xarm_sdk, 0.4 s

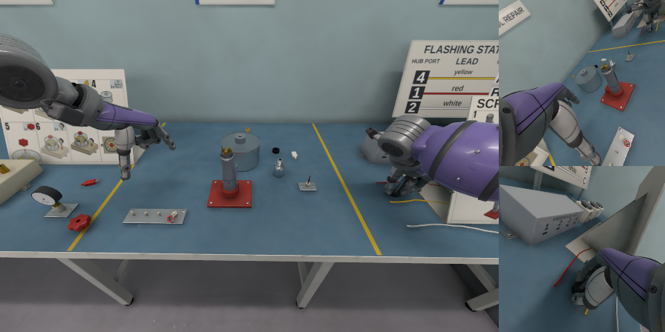R 573 -416 16, 0 0 -100, 16 -99 0, 21, tips 16 27 124, 24 63 126, 7 63 125, -10 43 56. L 529 214 163, 0 0 -100, -86 51 0, 72, tips 15 12 123, 15 -105 124, 7 -44 74, -10 -40 66. Base. Head 0 40. Camera 203 0 418, 77 0 -64, 0 -100 0
right.set_servo_cartesian([573.3, -415.5, 16.3, 179.9, -0.2, 9.4])
right.set_gripper_position(182)
right.move_thumb(16.3, 27.2, 124.2)
right.move_index(24.4, 62.7, 125.8)
right.move_middle(6.6, 62.8, 125.5)
right.move_ring(-10.1, 42.9, 55.8)
left.set_servo_cartesian([529.4, 213.9, 163.0, -179.9, -0.1, -120.9])
left.set_gripper_position(637)
left.move_thumb(15.0, 12.5, 122.9)
left.move_index(14.9, -105.5, 123.7)
left.move_middle(6.5, -43.6, 73.8)
left.move_ring(-9.7, -39.9, 65.6)
base.move(0.0, 0.0, 0.0)
head.move(0.1, 40.1)

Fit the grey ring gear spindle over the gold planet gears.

right.set_servo_cartesian([573.5, -412.0, 44.3, 180.0, -0.2, 11.2])
right.set_gripper_position(51)
right.move_thumb(16.6, 37.3, 122.1)
right.move_index(22.4, 56.7, 123.8)
right.move_middle(6.6, 58.8, 123.5)
right.move_ring(-10.1, 42.5, 56.2)
left.set_servo_cartesian([529.4, 214.0, 162.8, -179.9, -0.1, -120.9])
left.set_gripper_position(397)
left.move_thumb(15.2, -5.9, 124.3)
left.move_index(14.9, -85.1, 125.1)
left.move_middle(6.5, -44.1, 73.9)
left.move_ring(-9.7, -39.9, 65.7)
base.move(-0.2, -0.2, 0.0)
head.move(0.0, 40.0)
